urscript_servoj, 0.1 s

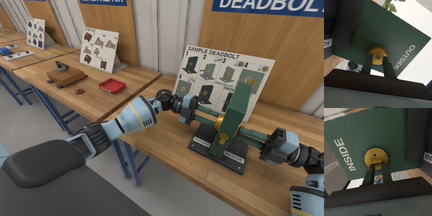R joints 55 1 -3 84 -89 87 25, 547 -36 138, 1 100 0, 1 0 -100, 20. L joints 68 27 -39 76 -50 65 25, 566 63 141, -2 -100 0, 22 0 97, 28. Torso joints 432. Base. Camera 172 44 491, 65 39 -65, 52 -86 0
servoj([0.9565, 0.0195, -0.0482, 1.4686, -1.5559, 1.5131, 0.4298]) # right
rq_move(209) # right
servoj([1.1924, 0.4715, -0.6755, 1.3317, -0.8750, 1.1419, 0.4293]) # left
rq_move(189) # left
set_torso([0.432])
set_base([0.000, 0.000, 0.0000])

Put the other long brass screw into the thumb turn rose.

servoj([0.9549, 0.0316, -0.0404, 1.4707, -1.5446, 1.5219, 0.4304]) # right
servoj([1.1924, 0.4699, -0.6758, 1.3316, -0.8753, 1.1404, 0.4289]) # left
set_base([0.000, 0.000, 0.0001])
